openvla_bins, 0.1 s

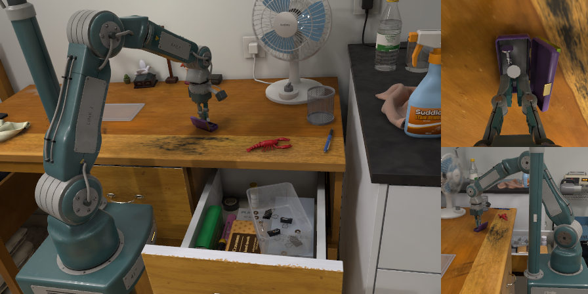R -52 -91 1237, 9 87 49, -66 41 -62, 4. Camera 1514, -11 -85 -51

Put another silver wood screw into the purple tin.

128 128 128 128 128 128 69
